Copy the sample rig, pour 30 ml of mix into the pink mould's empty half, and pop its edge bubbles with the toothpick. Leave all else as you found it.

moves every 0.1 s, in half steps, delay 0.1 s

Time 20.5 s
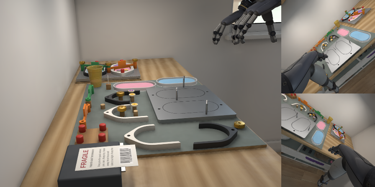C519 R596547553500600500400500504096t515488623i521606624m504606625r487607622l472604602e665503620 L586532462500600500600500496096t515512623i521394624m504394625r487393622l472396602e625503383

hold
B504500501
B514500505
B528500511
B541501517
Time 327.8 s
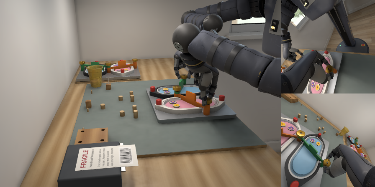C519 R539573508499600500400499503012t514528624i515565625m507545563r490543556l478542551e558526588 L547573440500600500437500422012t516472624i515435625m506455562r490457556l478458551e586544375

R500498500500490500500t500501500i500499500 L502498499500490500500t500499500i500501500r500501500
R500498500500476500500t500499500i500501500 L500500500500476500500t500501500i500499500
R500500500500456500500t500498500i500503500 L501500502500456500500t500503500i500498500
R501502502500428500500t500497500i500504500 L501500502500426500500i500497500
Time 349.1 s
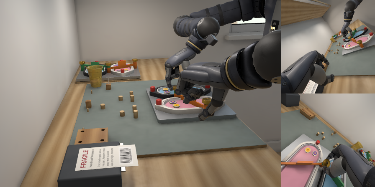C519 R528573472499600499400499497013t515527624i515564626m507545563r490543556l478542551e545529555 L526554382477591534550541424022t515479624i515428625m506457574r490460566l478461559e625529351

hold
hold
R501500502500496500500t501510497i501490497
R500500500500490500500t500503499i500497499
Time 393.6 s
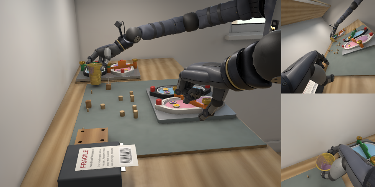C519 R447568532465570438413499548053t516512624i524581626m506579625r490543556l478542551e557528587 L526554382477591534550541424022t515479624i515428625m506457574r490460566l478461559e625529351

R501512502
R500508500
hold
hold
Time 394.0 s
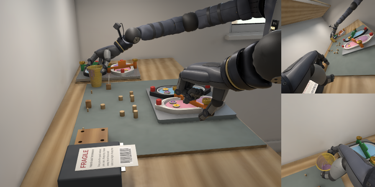C519 R447571532466573441413499548053t515512624i524581626m506579625r490543556l478542551e557528586 L526554382477591534550541424022t515479624i515428625m506457574r490460566l478461559e625529351

hold
Rt500506500i500497500m500498500
Rt500501500i500499500m500499500
Rt500499500i500501500m500501500
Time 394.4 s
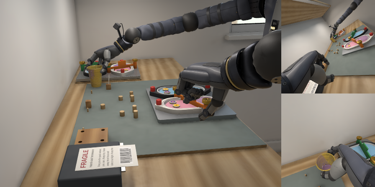C519 R447571532466573441413499548053t515512624i524581626m506579625r490543556l478542551e557528586 L526554382477591534550541424022t515479624i515428625m506457574r490460566l478461559e625529351

Rt500498500i500503500m500503500
Rt500497500i500504500m500504500
Rt500493500i500507500m500508500r500499502l500499501
Rt500489500i500510500m500512500r500498504l500499502
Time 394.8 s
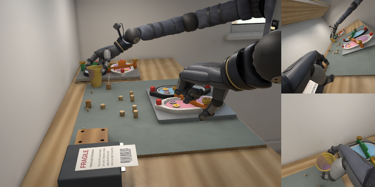C519 R447571532466573441413499548059t515509624i524584626m506582625r490543556l478542551e557528586 L526554382477591534550541424022t515479624i515428625m506457574r490460566l478461559e625529351

Rt500492500r501496505l501498505
Rr500499506l501499503
Rr500500504l501499505
Rr500501503l501499504
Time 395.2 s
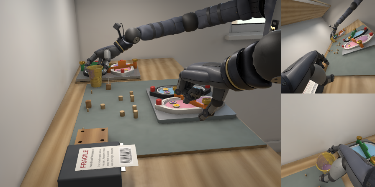C519 R447571532466573441413499548079t515500624i524594626m506594625r490540561l478540555e557528586 L526554382477591534550541424022t515479624i515428625m506457574r490460566l478461559e625529351

Rr500500502
Rr500500502
Rl500500501
R503492503r500500501
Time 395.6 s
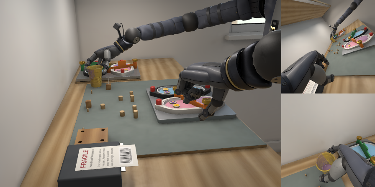C519 R447571532466573441413499548080t515499624i524594626m506594625r490541565l479539559e557528586 L526554382477591534550541424022t515479624i515428625m506457574r490460566l478461559e625529351

R506478510e505482515
R510464518
R511458519
R513450521502500499500
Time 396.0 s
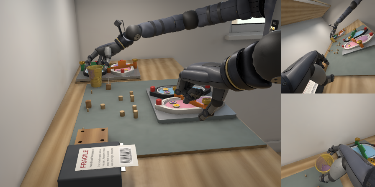C519 R449566534466573441413499548080t515499624i524594626m506594625r490541566l479539559e558525588 L526554382477591534550541424022t515479624i515428625m506457574r490460566l478461559e625529351

R512434524
R512430524
R512446516
R508468512
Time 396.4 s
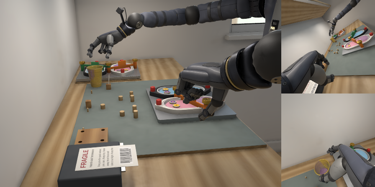C519 R451554539466574441413499549080t515499624i524594626m506594625r490541566l479539560e560520594 L526554382477591534550541424022t515479624i515428625m506457574r490460566l478461559e625529351

R502484506
hold
hold
hold
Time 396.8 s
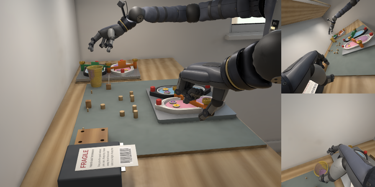C519 R452549540466574441413499548080t515499624i524594626m506594625r490541566l479539560e561518595 L526554382477591534550541424022t515479624i515428625m506457574r490460566l478461559e625529351

Rt500499500i499502500m500496500
Rt500496500i497506500m499478493
Rt500492499i494509499m499456473
Rt500491499i493509498m500458457
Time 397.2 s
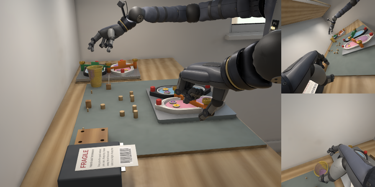C519 R452549540466574441413499548079t515498624i523597626m506586624r490541566l479539560e561518595 L526554382477591534550541424022t515479624i515428625m506457574r490460566l478461559e625529351

Rt500493499m501475463
Rm501493481
Ri499500500m501498493
Rm500500494
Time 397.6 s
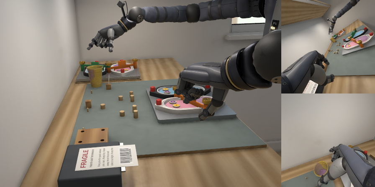C519 R452549540466574441413499548072t515488623i516606624m506544580r490541566l479539560e561518595 L526554382477591534550541424022t515479624i515428625m506457574r490460566l478461559e625529351

Rt500503501i499497501 L500500503t500498500i500503500
R503502495508492503500t500511501i499489501 L495498525496500498500t500497500
R505504488521480509500t500511501i500489501 L490496553493500495500t500499500i500502500
R508506482535468512500t500511500i500488499e496486498 L490496580489502494500t500498500i500503500
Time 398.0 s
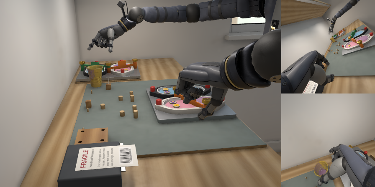C519 R453550540467575442412497546065t515492624i515601625m506544574r490541566l479539560e561518595 L526554384477592533551540424020t515478624i515430625m506457574r490460566l478461559e624529351

R509508477543460516500t500509496i500487489e495482497 L491496600485500492500t501493499i501508499m500500498r500500498l501500498
R512508474547456518500t500511490i501486483 L494496609482500489500t500499500i500501500m499500500r499500500l501500500
R513510473547454518500t500512483i501490485 L495498610484500487500m500500501r500500501
R512510471547452518500t501509486i502491493 L494498609485498489500m500500501r500500501l500500501
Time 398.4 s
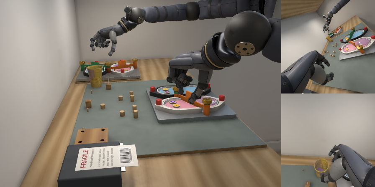C519 R455552536472586458404477517040t515508621i515581615m506544574r490541566l479539560e560515594 L524554403484596523553528420013t516473624i516435625m506457573r490460565l479461559e617530353

R514512470548452519500t501510491i501490498 L494498609484498490500i499498500
R515510471548454519500t501510497i501488500 L494498609482500489500
R516512473548454519500t501512499i501489500 L495498607484500487500
R515512471547454518500i501495500e492478491 L495498605485498489500
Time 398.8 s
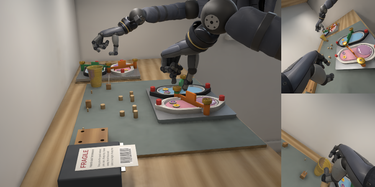C519 R458554530471594481410466473020t517521606i517568608m506544574r490541566l479539560e559513593 L523554427492599511555513417017t515476624i515431625m506457574r490460566l479461560e601534359

R515514471547454518500t501506500i501497500 L496498596487498491500
R515512474546456516500t500504500 L497498566490500495500
R516512476543458516500t499496500i500496499l500500499 L499498535495500497500
R513510478537464515500t500497500i500499500l501500500 L500500513
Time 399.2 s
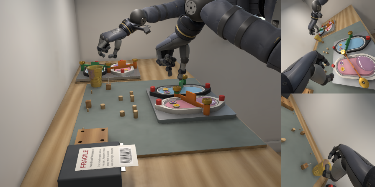C519 R460557525462592502430473434008t517531606i518563608m506544574r490541566l479539560e557509590 L523553446499600501556501417017t515476624i515431625m506457574r490460566l479461560e585534370

R513510481535466512500t501499500i500499500
R510510484533468514500t501504499i500498499m500500499r500500499l500500499
R509512487532470512500t500504500i499501500m500500501r500500501l500500501
R509518487528474511500t500502499i500499499m500499500r500499500l500499500
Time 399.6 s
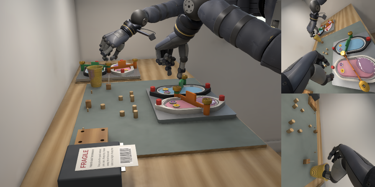C519 R462559521450585515453487413008t518529606i518561608m506544574r490541566l479539559e555508588 L523553447500600500556500417017t515476624i515431625m506457574r490460566l479461560e584534371

R509522487522478507500t500501500i500501500m500500501r500500501l500500501
R506532489514486504500
R503540495
R502530499
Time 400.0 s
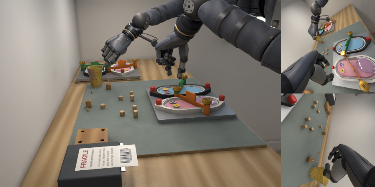C519 R464564519442579520468500405006t518532606i518561607m506543574r490540566l479539560e554508586 L523553447500600500556500417017t515476624i515431625m506457574r490460566l479461560e584534371

hold
R500500500
hold
hold
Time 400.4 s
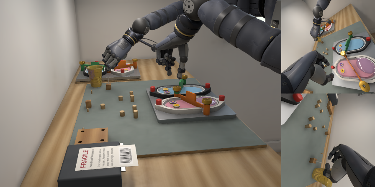C519 R464568519442579520468500405006t518532606i518561607m506543574r490540566l479539560e553510586 L523553447500600500556500417017t515476624i515431625m506457574r490460566l479461560e584534371

hold
R501506502502500511500
R503512500505500524500
R506516500506500529500
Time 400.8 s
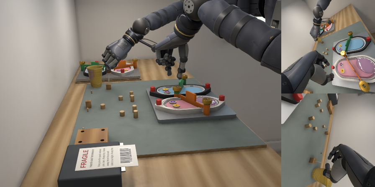C519 R464568519440577521468500405006t518532606i518561607m506543574r490540566l479539560e554511586 L523553447500600500556500417017t515476624i515431625m506457574r490460566l479461560e584534371

R504516499508502530500e515550511
R503514500508502530500e515552508
R502512499506500529500
R503510500505500524500
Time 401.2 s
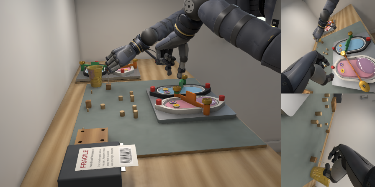C519 R464571519425561525467498406006t518532606i518561607m506543574r490540566l479539560e557521589 L523553447500600500556500417017t515476624i515431625m506457574r490460566l479461560e584534371

R501508502504500517500
R500506500505500515500
R499506498503500513500
R499508498502500511500
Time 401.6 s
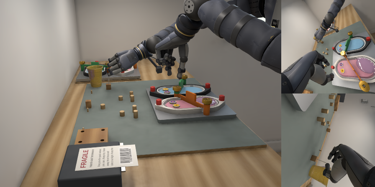C519 R464572519417549527467497405006t518532606i518561607m506543574r490540566l479539560e560529589 L523553447500600500556500417017t515476624i515431625m506457574r490460566l479461560e584534371

R495510504502500509500
R490514506502500506500
R485514505
R489508502
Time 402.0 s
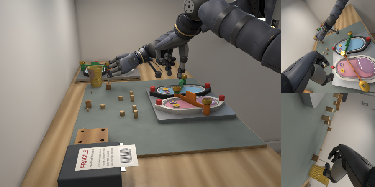C519 R462575520414543528468496405006t518532606i518561607m506543574r490540566l479539560e561534588 L523553447500600500556500417017t515476624i515431625m506457574r490460566l479461560e584534371

R497502500
hold
Rt500504500i500496500
Rt500505500
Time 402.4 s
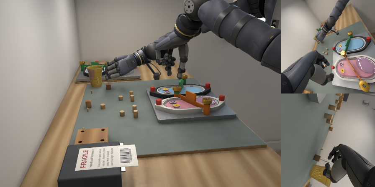C519 R461576520414542528468496405006t518532606i518561607m506543574r490540566l479539560e561534588 L523553447500600500556500417017t515476624i515431625m506457574r490460566l479461560e584534371

Ri501495500
Ri501495500
Rt500501500i501495500
Rt500501500i500495500
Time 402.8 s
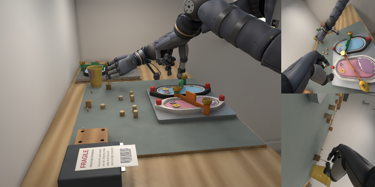C519 R461576520414543528468496405000t518537606i519556608m506543574r490540566l479539560e561534588 L523553447500600500556500417017t515476624i515431625m506457574r490460566l479461560e584534371

Rt500502500
Rt500503500
Rt500504500
Rt500504500
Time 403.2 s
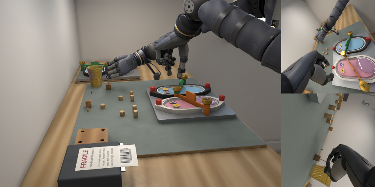C519 R461576520414543528468496405000t518538606i519552608m506543574r490540566l479539560e561534588 L523553447500600500556500417017t515476624i515431625m506457574r490460566l479461560e584534371

R500500500t500500499
Rt500501498i501497498m500500498r500500498l500500498
Rt500502498i501496498m500500497r500500497
R500498500m500500497r500500497l501500497
